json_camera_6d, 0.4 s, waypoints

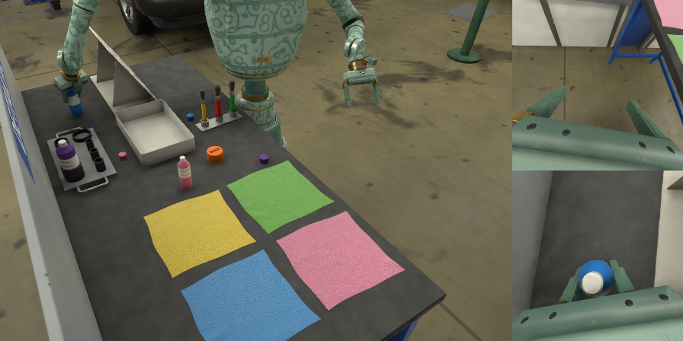R -748 -299 1592, -34 51 79, 63 -50 60, 45. L 413 -264 1511, 17 99 3, -96 17 -20, 110. Base. Camera 885, 0 -76 -65
{"right": {"position": [-0.748, -0.299, 1.592], "rotation": [-0.700, -0.699, 0.148, 0.626, -0.501, 0.598], "gripper": 0.045}, "left": {"position": [0.413, -0.264, 1.511], "rotation": [0.205, -0.009, -0.979, -0.965, 0.168, -0.204], "gripper": 0.110}, "base": [0.000, 0.000, 0.000]}

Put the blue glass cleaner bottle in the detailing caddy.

{"right": {"position": [-0.749, -0.303, 1.588], "rotation": [-0.697, -0.701, 0.148, 0.626, -0.495, 0.602], "gripper": 0.039}, "left": {"position": [0.413, -0.264, 1.511], "rotation": [0.205, -0.009, -0.979, -0.965, 0.168, -0.204], "gripper": 0.110}, "base": [0.000, 0.000, 0.000]}
